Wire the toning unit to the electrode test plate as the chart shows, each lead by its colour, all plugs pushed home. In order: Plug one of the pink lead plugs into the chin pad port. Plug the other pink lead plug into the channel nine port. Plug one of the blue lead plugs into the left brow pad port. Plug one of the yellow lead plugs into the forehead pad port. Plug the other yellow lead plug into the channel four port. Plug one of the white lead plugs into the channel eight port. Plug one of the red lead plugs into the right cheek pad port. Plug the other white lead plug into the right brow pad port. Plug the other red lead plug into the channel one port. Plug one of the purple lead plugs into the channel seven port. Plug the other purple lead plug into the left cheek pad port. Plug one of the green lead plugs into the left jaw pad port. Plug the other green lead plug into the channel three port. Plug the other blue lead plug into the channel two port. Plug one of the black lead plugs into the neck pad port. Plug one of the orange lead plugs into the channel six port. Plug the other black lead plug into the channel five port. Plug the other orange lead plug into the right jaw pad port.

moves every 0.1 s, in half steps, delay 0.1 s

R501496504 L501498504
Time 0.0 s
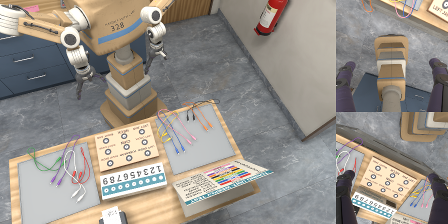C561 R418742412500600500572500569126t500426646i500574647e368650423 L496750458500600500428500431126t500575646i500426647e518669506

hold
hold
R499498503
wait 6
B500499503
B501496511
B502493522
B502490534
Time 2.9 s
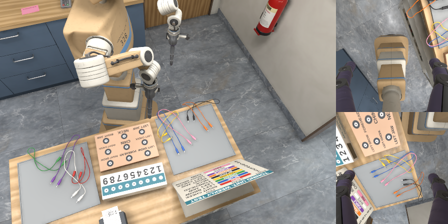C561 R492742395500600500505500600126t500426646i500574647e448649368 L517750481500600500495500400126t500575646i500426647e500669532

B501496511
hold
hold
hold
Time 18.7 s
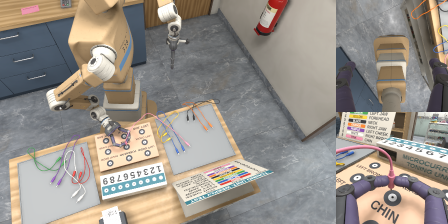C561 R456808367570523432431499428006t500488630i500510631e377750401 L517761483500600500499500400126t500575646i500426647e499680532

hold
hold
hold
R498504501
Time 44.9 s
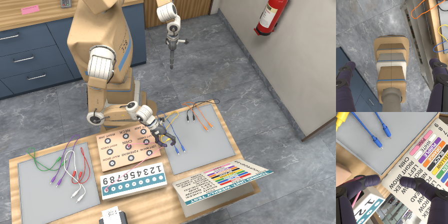C561 R517800362556570455575434491032t500471633i500520631e420777397 L517761483500600500499500400126t500575646i500426647e499680533

R569504513484466562500t500517495e642464431
R563506515485458571500t500502499
R553508517489454570500t500497500
R536522517495460557500
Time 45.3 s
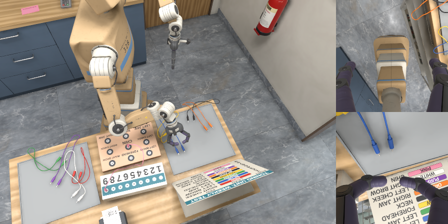C561 R531802365531585458595477523020t500483630i500520631e447769378 L518762483500600500499500400126t500575646i500426647e499680533

R521532510497472536500
R509524506501486519500
R502508503
hold
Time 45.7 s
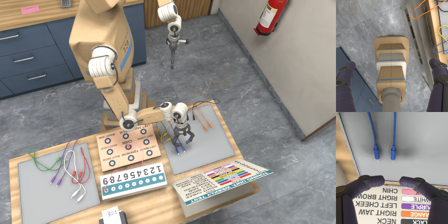C561 R535808367516591461592501539023t500480630i500520631e461769385 L518761483500600500499500400126t500575646i500426647e499680533

R498496501499500498500
hold
R497498502
R499516503
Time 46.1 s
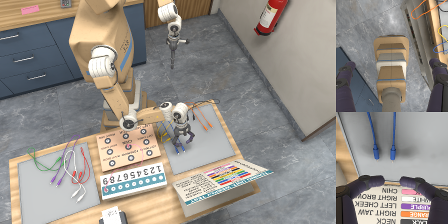C561 R535808367516591461592501539023t500480630i500520631e461770386 L518761483500600500499500400126t500575646i500426647e499680533

R503538501
R503552501
R501556502501500497500
R503550505
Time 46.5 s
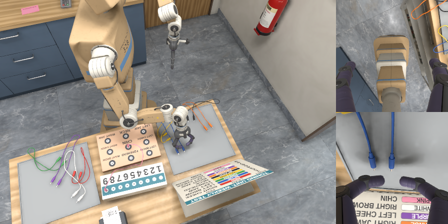C561 R536818366516591461592501539023t500480630i500520631e460772389 L518761483500600500499500400126t500575646i500426647e499680533

R507538507
R511528509
R513516508t500504500i500497500
R507508507t500505500i500495500
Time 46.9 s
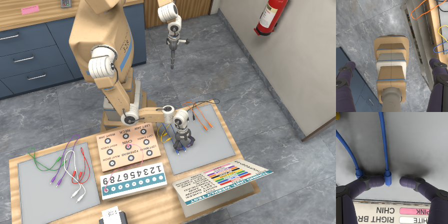C561 R538826367517591461592500539022t500481630i500519630e461773394 L518761483500600500499500400126t500575646i500426647e499680533

Rt500504501i500496501
Rt500502501i500496501
R497500502t500502501i500496501
Rt500502501i500496501
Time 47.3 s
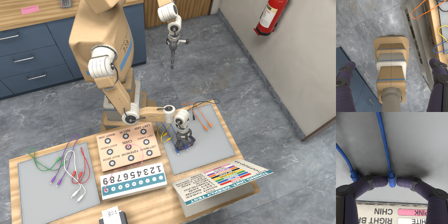C561 R539827368517591461592499539011t500486629i500514630e463773396 L517761483500600500499500400126t500575646i500426647e499680532

Rt500500501i500499501
Rt500502499i500494497
Rt500507495i500487492
Rt500512492i500480486
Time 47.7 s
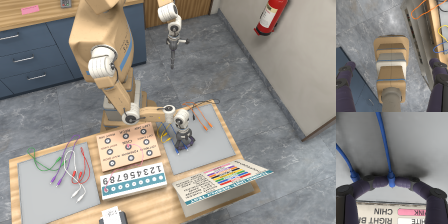C561 R539827368517591461592499539008t500487629i500511630e463773396 L518761483500600500499500400126t500575646i500426647e499680532

Ri500482487
Rt500512494i500480488
hold
Rt500512493
hold
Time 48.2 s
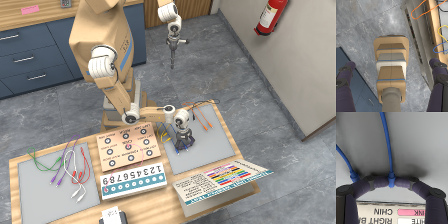C561 R539827368517591461592499539006t500488628i500511630e463773396 L518761483500600500499500400126t500575646i500426647e499680532

R497498502
R497478502499504498500
R497450502499508496500
R498430501500528478500t500510495i500483489
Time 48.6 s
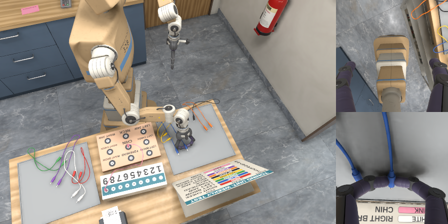C561 R539824368517590461593498537006t500488629i500510630e462773395 L518761483500600500499500400126t500575646i500426647e499680532

R496420501500552461500i500484489
R489418495504562449500t500511493i500482487
R485422486506564445500t500512492i500480485
R477436470511564444500
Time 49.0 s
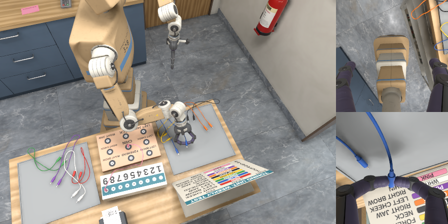C561 R538808367528584454595469502006t500488629i500510630e460769384 L518761483500600500499500400126t500575646i500426647e499680533

R468450456512562443500
R455470451514558442500
R440488451517556440500
R430496465519552439500e419500480
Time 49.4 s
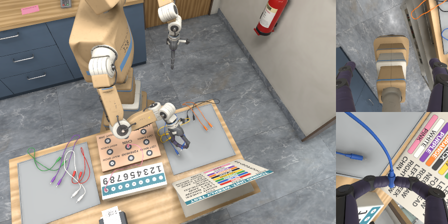C561 R531799357540574447565436459006t500488629i500510630e452762371 L518761483500600500499500400126t500575646i500426647e499680533

R423498479519552439500e426486473
R423500497522548437500e428504501
R421500505524546435500e403534542
R416502508526546434500e376538562
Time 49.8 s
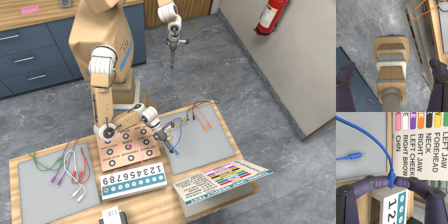C561 R515799353552562441510427432006t500488629i500510630e435762368 L518761483500600500499500400126t500575646i500426647e499680533

R417500510528542435500e367520571
R415502514531538431500e364500570
R418506514531534431500e387476547
R422516514533532432500
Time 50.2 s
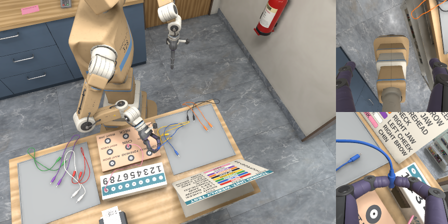C561 R497799355561548437456454423005t500488629i500510630e407766381 L517761483500600500499500400126t500575646i500426647e499680533

R431528513534526433500
R453538510527518448500
R476542507516510467500
R491530504506506484500t500513492i500479485
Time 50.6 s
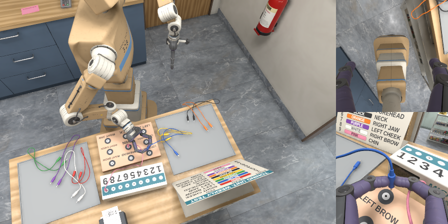C561 R486806357567535435432495427005t500488629i500510630e393760387 L517761483500600500499500400126t500575646i500426647e499680532

R495510503502502496500t500511494i500482489
R497500502t500507497i500487493
Rt500506498i500489495
R498498501500500500500t500506497i500489494
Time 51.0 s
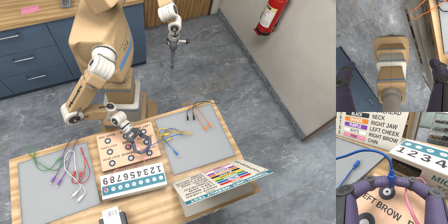C561 R485809357568533434431500428006t500488629i500510630e393761389 L518761483500600500499500400126t500575646i500426647e499680532

R504502502498500497500
R508510502496500493500
R509516503496500491500
R509516503496500491500
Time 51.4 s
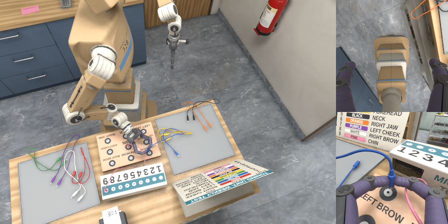C561 R486811357569529434431501428006t500488630i500510631e394762390 L518761483500600500499500400126t500575646i500426647e499680532

R507512503
R501508502
R498506501
R498504501
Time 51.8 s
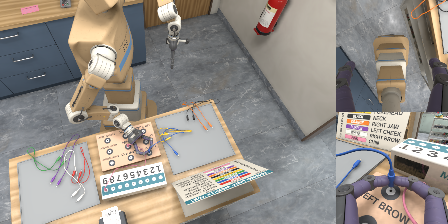C561 R488814357570526433431502428006t500488630i500510631e396765392 L518761483500600500499500400126t500575646i500426647e499680532

R499506503
R498506504
R497504502t500508496i500487492
Rt500510495i500485491
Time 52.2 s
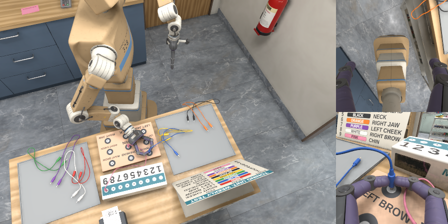C561 R488815358570526433431502428006t500488629i500510631e397766393 L517761483500600500499500400126t500575646i500426647e499680532

Rt500511494i500482489
Rt500512493i500480487
R498500501t500514491i500478484
R498508501
